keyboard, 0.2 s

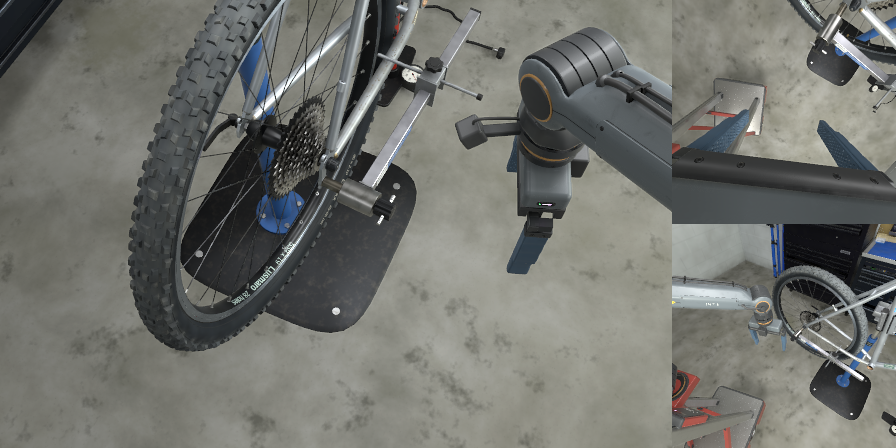R 195 849 451, -1 100 3, 10 -3 100, 128. Camera 2054, -3 89 46, 100 3 0

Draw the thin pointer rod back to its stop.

> d4 f8 w12 i5 q2 j1 x7
